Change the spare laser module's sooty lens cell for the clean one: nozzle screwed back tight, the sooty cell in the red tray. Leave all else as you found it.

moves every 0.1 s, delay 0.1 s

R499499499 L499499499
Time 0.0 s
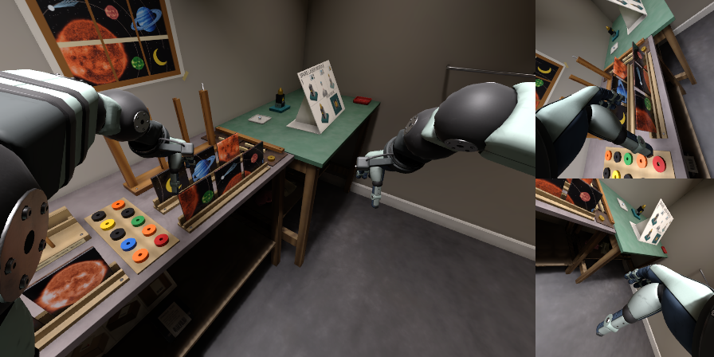C536 R554574345500600500506500600081t513490603i518589604m503590605r489590602e589521263 L452571350500600500494500400081t513510603i518411604m503411605r489410602e468509259 E503537

E490508
E465526
L500500499 E432550
E406569
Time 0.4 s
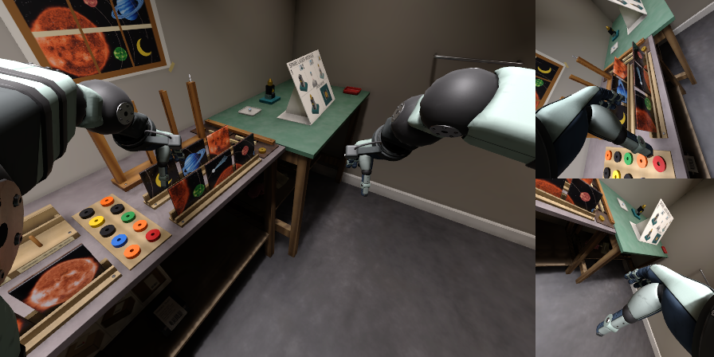C541 R540572352499600500494500600081t513490603i518589604m503590605r489590602e584519275 L438569344500600499506499400081t513510603i518411604m503411605r489410602e465508256 E496542

E397576
E410567
E440545
hold
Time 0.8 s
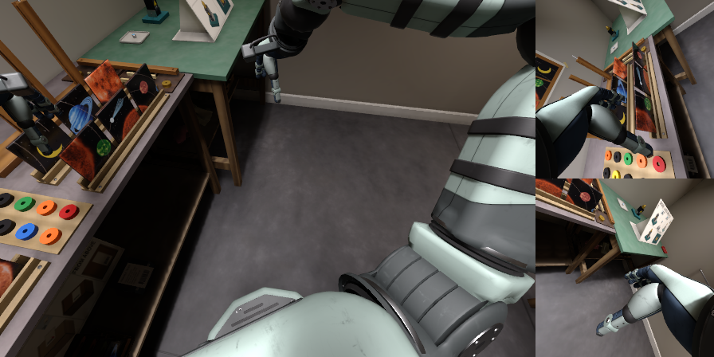C558 R491567363499600500456500590081t513490603i518589604m503590605r489590602e561514308 L399564317500600499544499410081t513510603i518411604m503411605r489410602e457503246 E474558

hold
hold
hold
hold
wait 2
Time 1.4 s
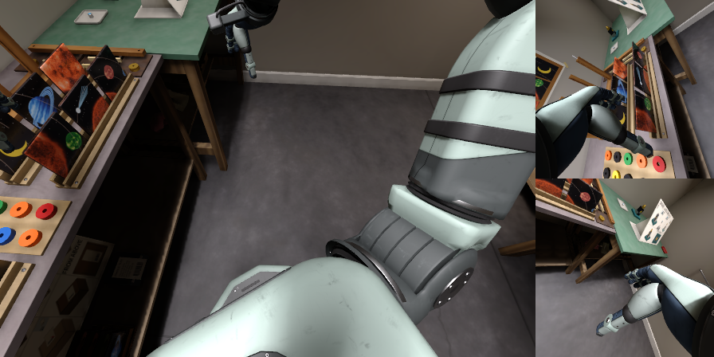C560 R485566363499600500452500588081t513490603i518589604m503590605r489590602e557514312 L396563313500600499548499412081t513510603i518411604m503411605r489410602e457502244 E471560

R500497499 L500497499
R500493499e499494501 L500493499e499494501
R500488499e499488501 L500488498e499488501
R500483498e499483501 L500483498e499483502
R501479498e499481501 L500479499e499481501
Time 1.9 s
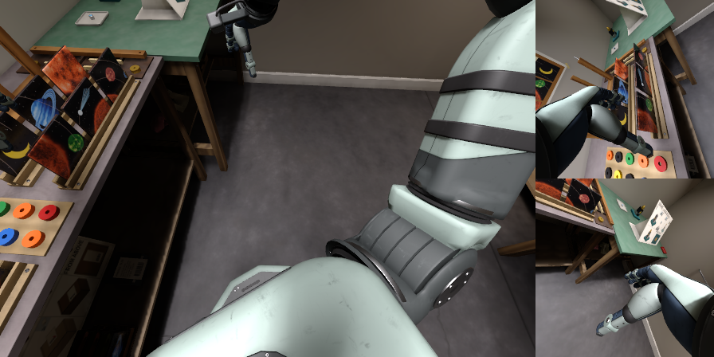C560 R485566363499600500452500588081t513490603i518589604m503590605r489590602e558513311 L396563313500600500548499412081t513510603i518411604m503411605r489410602e457502244 E471560

R500475499e499478500 L500475499e498479500
R500473499e498478499 L500474499e498478499
R500475499e498478500 L500476499e498479500
R500478499e499479501 L500479498e499480502
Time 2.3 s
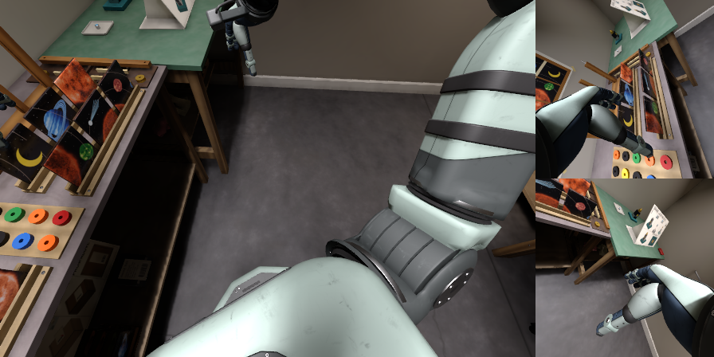C560 R485564363499600500452500588081t513490603i518589604m503590605r489590602e557512311 L396561313500600500548500412081t513510603i518411604m503411605r489410602e457501244 E471560

R500480499e499480501 L500480498e499480502
R500479499e499480501 L500479499e498480501
R500480498e499480501 L500479499e498480501
R500479498e499480501 L500479498e499480501
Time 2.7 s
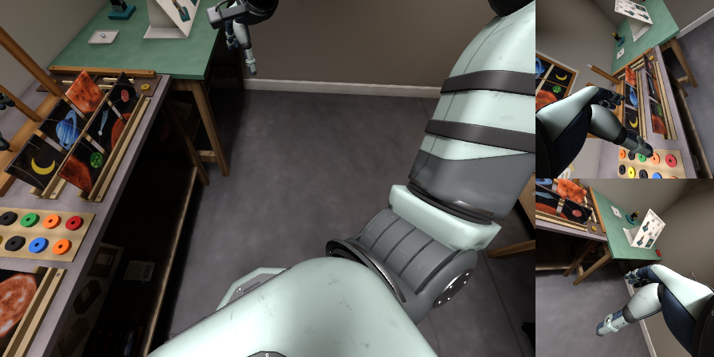C560 R485564363499600500452500588081t513490603i518589604m503590605r489590602e557512311 L396561313500600499548499412081t513510603i518411604m503411605r489410602e457501244 E471560

R500479499e499480501 L500480498e499480502
R500478499e498480501 L500479499e499480501
R500479499e498480501 L500479499e498480501
R500479498e498480501 L500479499e499480501
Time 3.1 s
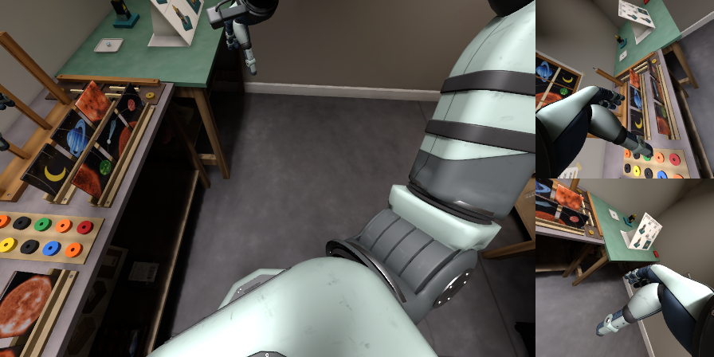C560 R485564363499600500452500588081t513490603i518589604m503590605r489590602e557512311 L396561313500600500548499412081t513510603i518411604m503411605r489410602e457501244 E471560

R500480498e499480501 L500480498e499480502
R500479499e499479501 L500479499e499480502
R500479499e499479501 L500479499e498480502
R500479499e499479501 L500479499e499479501
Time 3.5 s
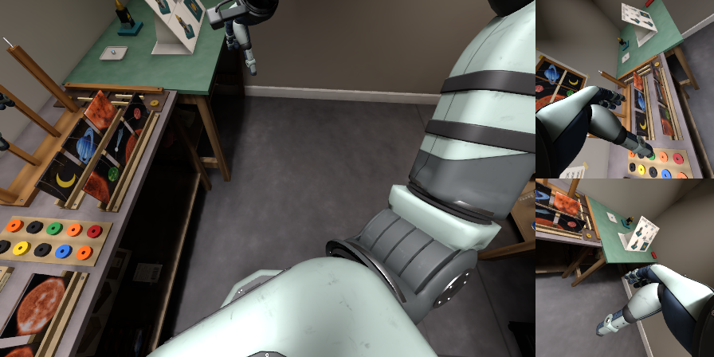C560 R485565363499600500452500588081t513490603i518589604m503590605r489590602e557512311 L396562313500600500548499412081t513510603i518411604m503411605r489410602e457501244 E471560

R500478498e499479501 L500479498e499479501
R500477498e498479501 L500477498e499479501
R500478498e498480501 L500478498e499479501
R500479499e498480501 L500479499e498480501
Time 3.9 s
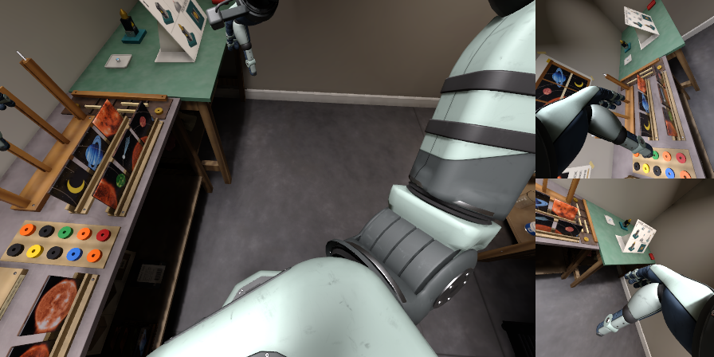C560 R485565363499600500452500588081t513490603i518589604m503590605r489590602e557512311 L396561313500600500548499412081t513510603i518411604m503411605r489410602e457501244 E471560

R500479499e499480501 L500480499e498480502
R500482499e499481502 L500483499e499481503
R500486498e500483503 L500487498e499482504
R500492498e499489503 L500492498e499489503
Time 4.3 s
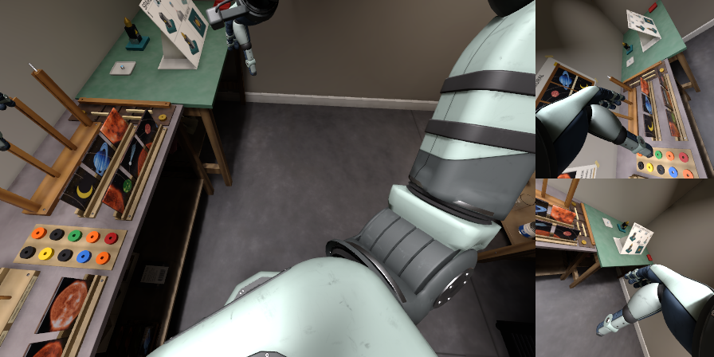C560 R485566363499600500452500588081t513490603i518589604m503590605r489590602e558512311 L396563313500600499548499412081t513510603i518411604m503411605r489410602e457501244 E471560

R500496499 L500496499
hold
hold
hold
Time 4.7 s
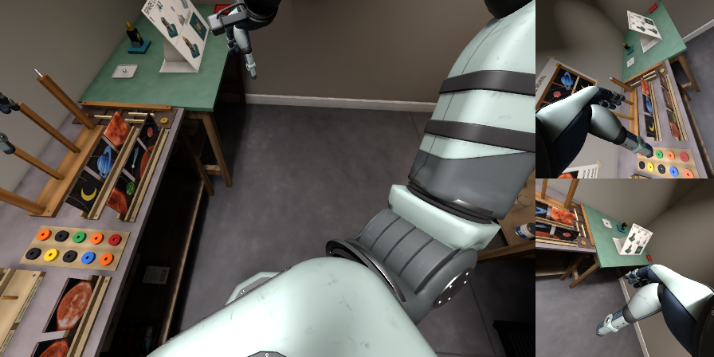C560 R485567363499600500452500588081t513490603i518589604m503590605r489590602e558514311 L396564313500600499548499412081t513510603i518411604m503411605r489410602e457502244 E471560

hold
Le496498497
Le492495491
Le488494488
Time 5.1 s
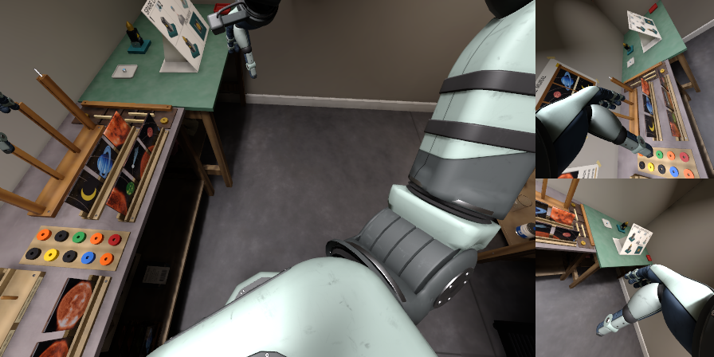C560 R485566363499600500452500588081t513490603i518589604m503590605r489590602e558514311 L396563313500600500548499412081t513510603i518411604m503411605r489410602e456501242 E471560

Le489495489
hold
hold
hold
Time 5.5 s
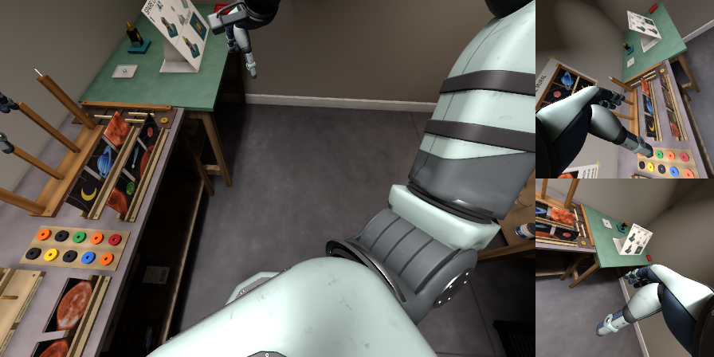C560 R485566363499600500452500588081t513490603i518589604m503590605r489590602e558514312 L396563313500600500548499412081t513510603i518411604m503411605r489410602e453500239 E471560

hold
B501498501
B503495503
B505492505
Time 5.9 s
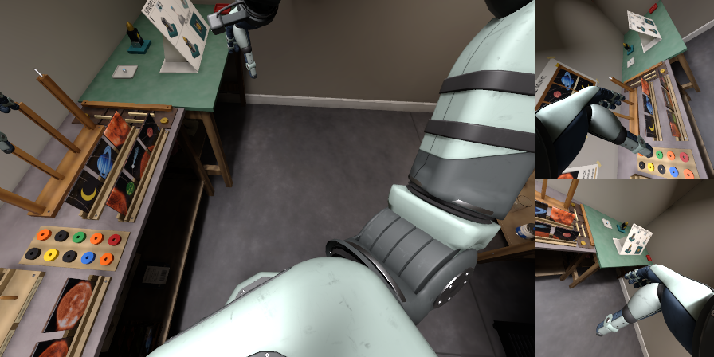C560 R485566363499600500452500588081t513490603i518589604m503590605r489590602e558514312 L396563313500600500548500412081t513510603i518411604m503411605r489410602e454500240 E471560

B506488507
B508485509
B510482512
B512478514
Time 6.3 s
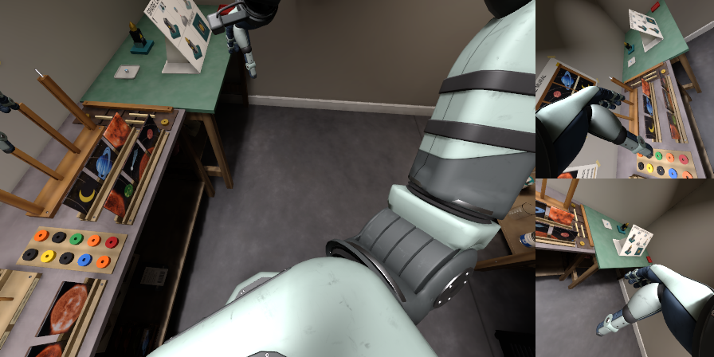C560 R485566364499600500452500588081t513490603i518589604m503590605r489590602e558514312 L396563313500600500548500412081t513510603i518411604m503411605r489410602e453500240 E471560

B514475515
B516472517
B518470519
B519467521
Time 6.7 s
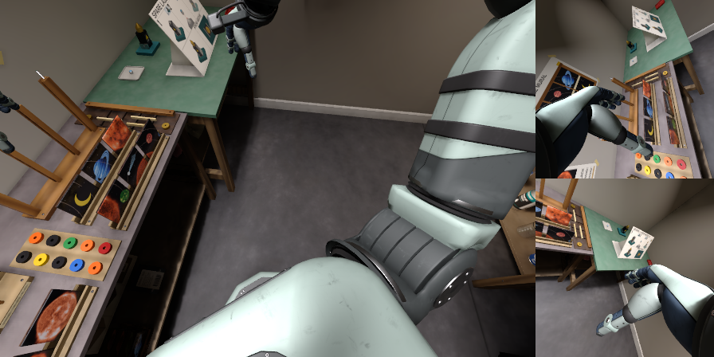C560 R485566364499600500452500588081t513490603i518589604m503590605r489590602e558514312 L396563313500600500548500412081t513510603i518411604m503411605r489410602e453500240 E471560

B521464522
B522461524
B524458526
B525455528
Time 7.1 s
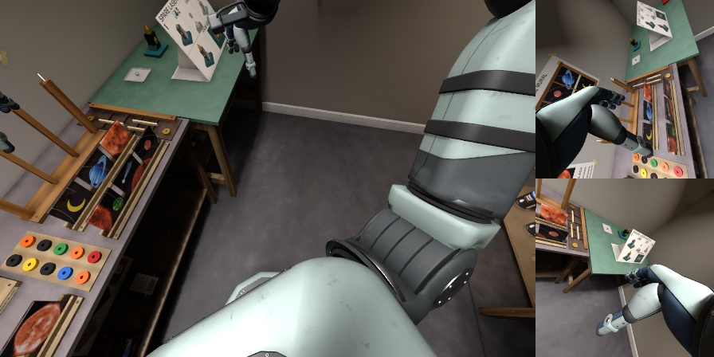C560 R485566364500600500452500588081t513490603i518589604m503590605r489590602e558514312 L396563313500600500548500412081t513510603i518411604m503411605r489410602e453500240 E471560

B527453529
B528452530
B529450532
B531447533
